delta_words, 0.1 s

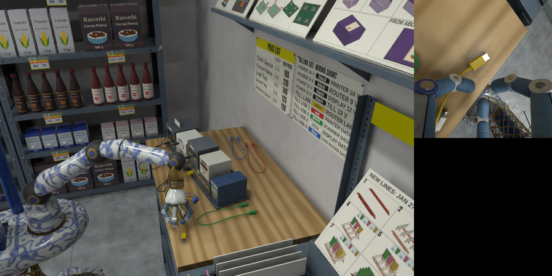R -133 890 978, -2 93 -37, -89 -19 -42, 27, tips 0 -22 133, 19 11 132, -19 11 133. Base. Camera 1790, -1 46 89, 100 2 0

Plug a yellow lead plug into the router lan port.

R right 11 down 9 near 3 tipnear 7 close 5t500502500i498499500m502499500 B500500500
